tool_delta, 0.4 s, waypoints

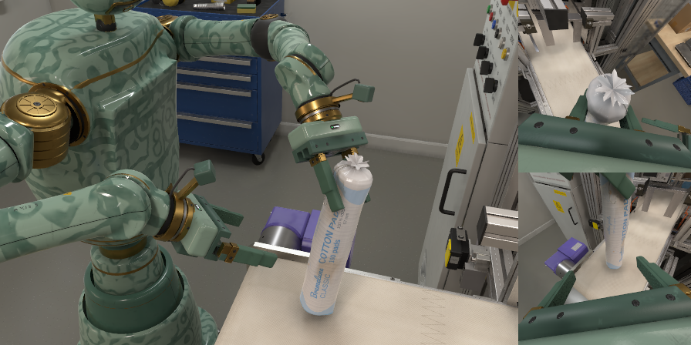R -17 489 553, 77 56 31, 43 -11 -89, 110. L 130 424 564, 30 68 -67, -83 -17 -54, 43. Camera 1579, 0 55 83, 100 1 0

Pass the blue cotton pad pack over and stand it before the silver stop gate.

R500500500500500500500 L497508511503503513498
